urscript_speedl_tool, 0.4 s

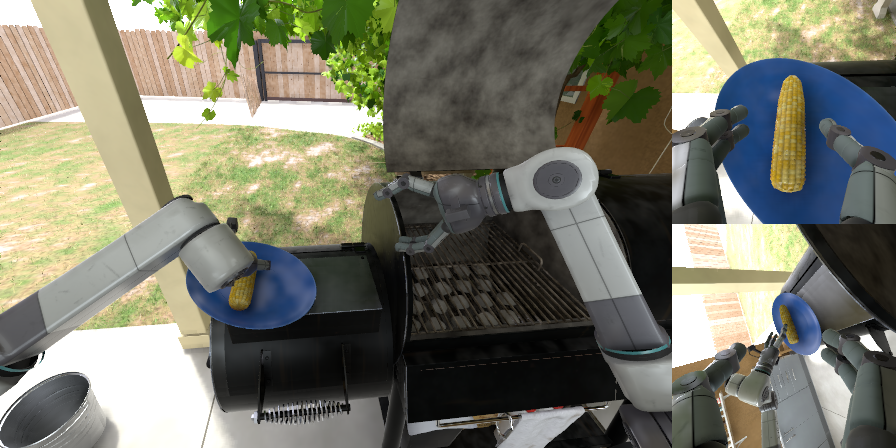R 107 265 430, -76 52 40, 46 86 -23, 84, tips 0 -51 145, 12 50 147, -12 50 147. L -212 417 478, -21 67 71, 98 15 14, 79, tips 0 49 145, 12 -47 147, -12 -47 146. Camera 1462, 1 54 84, 100 -1 0

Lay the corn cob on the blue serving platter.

speedl(in_tool([-0.001, 0.000, 0.000, 0.00, 0.00, 0.00]), a=5) # right
rq_move(84) # right
set_thumb([0.000, 0.000, 0.000]) # right
set_index([0.000, 0.000, 0.000]) # right
set_middle([0.000, 0.000, 0.000]) # right
speedl(in_tool([0.065, -0.141, -0.127, 0.00, 0.00, 0.00]), a=5) # left
rq_move(94) # left
set_thumb([0.000, 0.000, 0.000]) # left
set_index([0.000, 0.000, 0.000]) # left
set_middle([0.000, 0.000, 0.000]) # left
